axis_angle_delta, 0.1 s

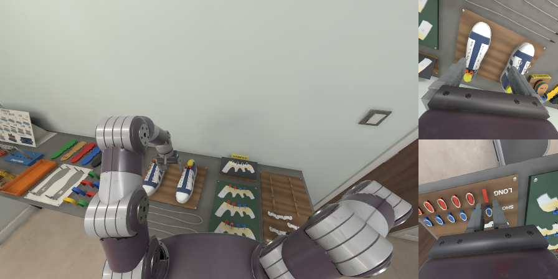R 151 -353 45, 0 1 -100, 19 98 2, 22. L 454 214 251, 0 0 -100, 0 100 0, 94. Base. Camera 24 1 882, 72 2 -69, 2 -100 0

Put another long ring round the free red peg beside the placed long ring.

right position: -1.8 -2.8 -1.0; rotation: -0.71 0.67 0.20 0.7
left position: 0.0 0.0 0.0; rotation: 0.28 -0.96 0.06 0.1
base: 0.0 0.0 0.0
